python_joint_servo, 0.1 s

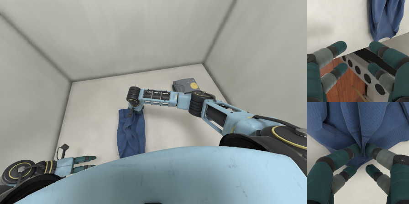R joints 48 8 -79 79 43 -78 11, 438 42 843, 14 7 -99, 51 85 13, 0, tips 17 -2 131, 19 14 131, -19 20 131, -19 -9 131. L joints -60 25 35 130 -100 87 -101, 165 291 900, 0 -61 -79, 1 -79 61, 30, tips 19 23 131, 19 -23 131, -19 -24 131, -19 24 131. Torso joints 797. Base. Camera 117 -11 1480, 49 -10 -87, -19 -98 0
right.servo_j([0.838, 0.146, -1.385, 1.385, 0.746, -1.369, 0.189])
right.gripper.move(0.000)
right.move_thumb(0.017, -0.002, 0.131)
right.move_index(0.019, 0.014, 0.131)
right.move_middle(-0.019, 0.020, 0.131)
right.move_ring(-0.019, -0.009, 0.131)
left.servo_j([-1.049, 0.433, 0.616, 2.266, -1.738, 1.522, -1.771])
left.gripper.move(0.030)
left.move_thumb(0.019, 0.023, 0.131)
left.move_index(0.019, -0.023, 0.131)
left.move_middle(-0.019, -0.024, 0.131)
left.move_ring(-0.019, 0.024, 0.131)
torso.move(0.797)
base.move(0.000, 0.000, 0.000)

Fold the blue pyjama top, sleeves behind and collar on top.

right.servo_j([0.837, 0.142, -1.387, 1.379, 0.741, -1.367, 0.193])
right.move_thumb(0.018, 0.028, 0.109)
right.move_index(0.019, -0.031, 0.095)
right.move_ring(-0.019, -0.010, 0.131)
left.move_thumb(0.019, 0.024, 0.131)
